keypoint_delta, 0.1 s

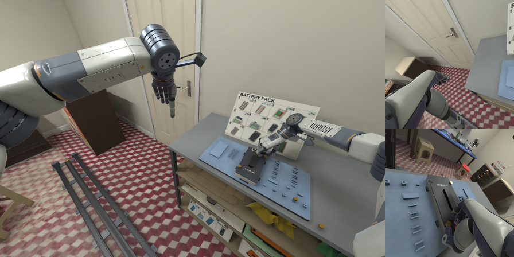R 381 518 470, 0 100 0, -100 0 -9, 8, tips 18 30 106, 18 64 108, 6 44 74, -9 40 65, -21 39 60. L -83 219 446, 0 100 0, 23 0 -97, 96, tips 15 12 123, 21 -106 124, 4 -106 125, -13 -107 122, -28 -104 102. Base. Camera 561, 0 58 81, 100 0 0

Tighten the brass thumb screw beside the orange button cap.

R499501499491500511509500489t500500500i500500500m500500500r500500499l500500500 L499501500501499500501499500 B500500500
